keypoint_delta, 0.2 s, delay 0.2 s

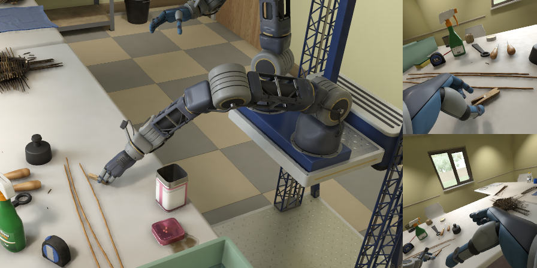R -77 657 1621, -26 42 -87, -96 -2 28, 81, tips 13 -10 103, 18 89 104, 3 90 105, -11 90 102. L -233 994 1239, -48 84 26, 47 0 88, 20, tips 12 -17 105, 12 -62 106, 6 -36 62, -9 -34 55. Camera 1022, 4 55 83, 100 -6 0

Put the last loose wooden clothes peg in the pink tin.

R500500500500500500500500500 L495516499503500505499500497t500500500i500500500m500500500r500500500
